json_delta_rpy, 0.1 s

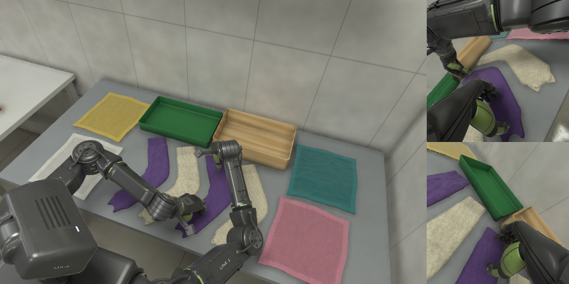R 634 -167 45, 0 1 -100, 89 46 1, 57, tips 15 11 124, 21 83 126, 4 83 125, -12 84 122, -28 85 109. L 367 -166 37, -1 0 -100, -89 45 1, 57, tips 15 -11 124, 21 -83 126, 4 -83 125, -12 -84 122, -27 -86 109. Base. Camera -68 -357 972, 64 19 -74, 32 -95 3

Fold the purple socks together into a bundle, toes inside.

{"right": {"grip": 0.60}, "left": {"grip": 0.59}}
